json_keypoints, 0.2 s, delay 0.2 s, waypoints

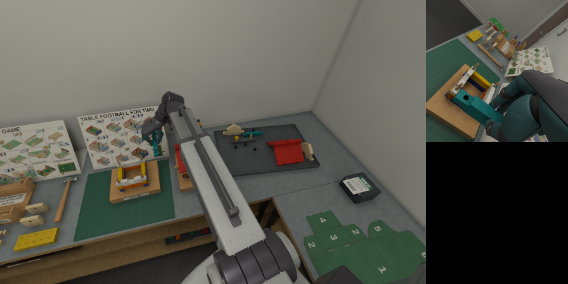R 679 -21 263, 7 -2 -100, 38 92 1, 13, tips 15 33 122, 24 60 122, 5 61 122, -8 28 64, -17 31 56. Base. Head -36 46. Camera 19 124 912, 56 -40 -72, -58 -81 0
{"arm": {"points": [670.4, -18.7, 382.3, 673.0, -36.0, 262.4, 685.5, -5.7, 262.8], "thumb": [14.8, 32.6, 121.6], "index": [23.5, 60.1, 122.4], "middle": [5.5, 60.8, 122.3], "ring": [-8.1, 28.5, 64.4], "little": [-17.1, 31.2, 56.4]}, "base": [0.0, 0.0, 0.000], "head": [-0.622, 0.808]}

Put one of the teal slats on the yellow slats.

{"arm": {"points": [676.5, 78.5, 358.9, 676.8, 69.1, 238.8, 684.4, 88.1, 239.1], "thumb": [17.8, 52.9, 113.4], "index": [21.9, 50.6, 119.7], "middle": [5.7, 51.8, 118.1], "ring": [-8.2, 28.5, 63.1], "little": [-16.6, 31.3, 57.1]}, "head": [-0.620, 0.809]}
